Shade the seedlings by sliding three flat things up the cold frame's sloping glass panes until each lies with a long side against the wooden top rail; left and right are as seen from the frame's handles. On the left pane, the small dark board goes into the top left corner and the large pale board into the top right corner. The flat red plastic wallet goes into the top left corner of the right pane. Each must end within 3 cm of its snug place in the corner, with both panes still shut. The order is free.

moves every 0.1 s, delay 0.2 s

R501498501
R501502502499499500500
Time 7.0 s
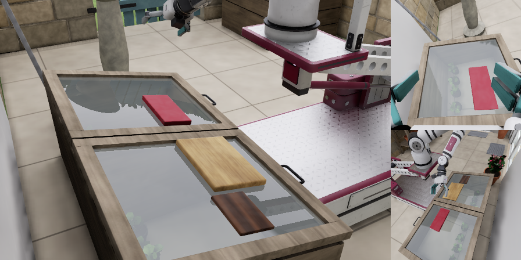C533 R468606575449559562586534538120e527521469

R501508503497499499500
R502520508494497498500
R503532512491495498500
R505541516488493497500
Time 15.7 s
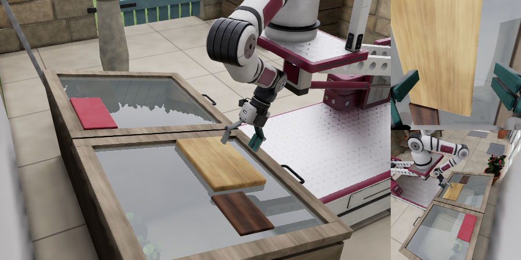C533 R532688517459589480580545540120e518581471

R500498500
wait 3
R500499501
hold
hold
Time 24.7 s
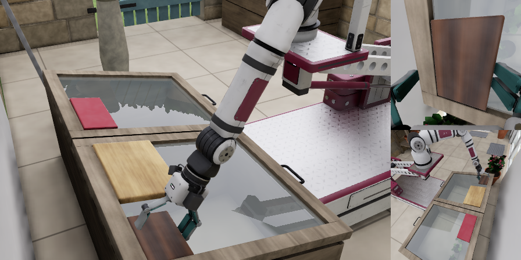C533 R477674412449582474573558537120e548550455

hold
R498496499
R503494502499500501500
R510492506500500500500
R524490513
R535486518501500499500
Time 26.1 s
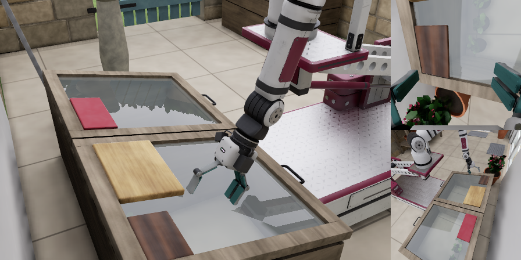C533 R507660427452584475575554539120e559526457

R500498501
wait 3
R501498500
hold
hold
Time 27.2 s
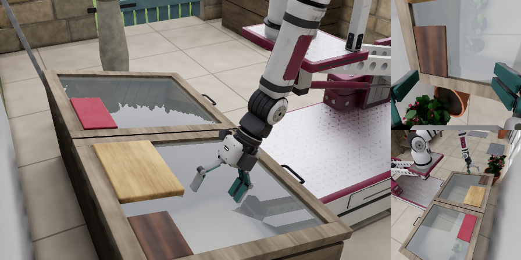C533 R508660428452585476575553538120e561525457

hold
hold
hold
hold
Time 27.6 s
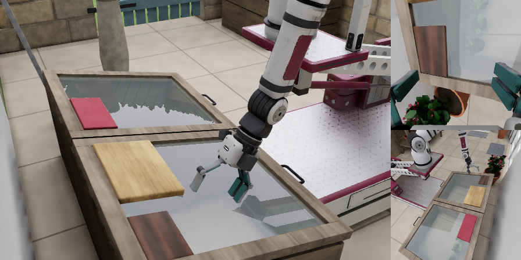C533 R508660428452585476575553538120e561525457

done
